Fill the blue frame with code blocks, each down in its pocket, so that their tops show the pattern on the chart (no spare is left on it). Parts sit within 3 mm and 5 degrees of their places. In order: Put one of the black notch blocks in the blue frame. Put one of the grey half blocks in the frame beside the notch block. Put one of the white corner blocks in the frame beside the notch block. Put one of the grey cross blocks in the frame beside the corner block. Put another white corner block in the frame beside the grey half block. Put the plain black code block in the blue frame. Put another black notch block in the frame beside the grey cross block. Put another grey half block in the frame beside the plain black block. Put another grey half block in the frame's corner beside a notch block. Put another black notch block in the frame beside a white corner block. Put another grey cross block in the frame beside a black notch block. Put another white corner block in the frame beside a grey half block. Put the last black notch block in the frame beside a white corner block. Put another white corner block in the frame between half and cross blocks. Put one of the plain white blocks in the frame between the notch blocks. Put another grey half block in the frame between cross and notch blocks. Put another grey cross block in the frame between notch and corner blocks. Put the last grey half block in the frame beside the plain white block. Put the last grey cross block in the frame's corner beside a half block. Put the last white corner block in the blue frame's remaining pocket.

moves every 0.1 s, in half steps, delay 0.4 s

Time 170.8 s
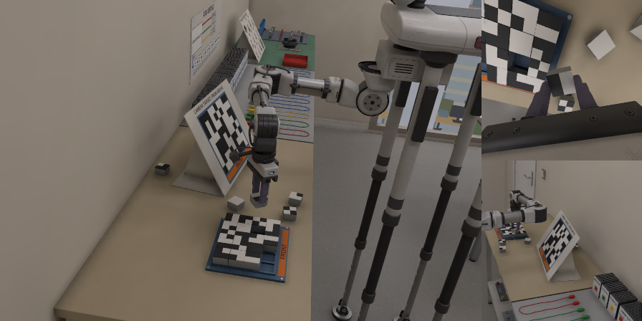C527 R527680538500600501452499588040e531617628

R499516466500454500500
R499512483500478500500
hold
hold
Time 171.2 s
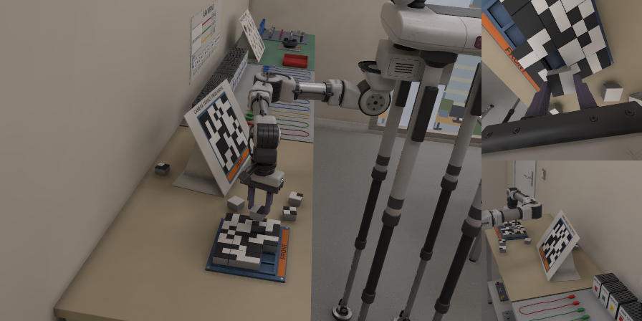C527 R527680522500600500406500535040e531618613

hold
hold
hold
hold
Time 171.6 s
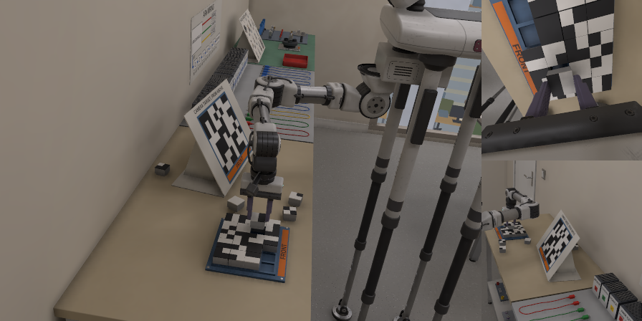C527 R527683517500600501401500514040e532620608

R500504500
hold
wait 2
R503516503499500501500
R504530504
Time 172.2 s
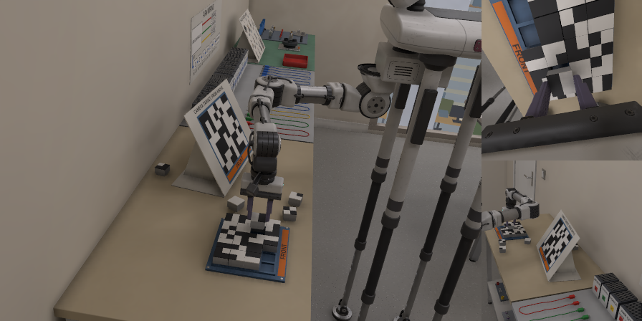C527 R527683518500600501401500515040e532620608

R504532504
R501524501
R500514500
hold
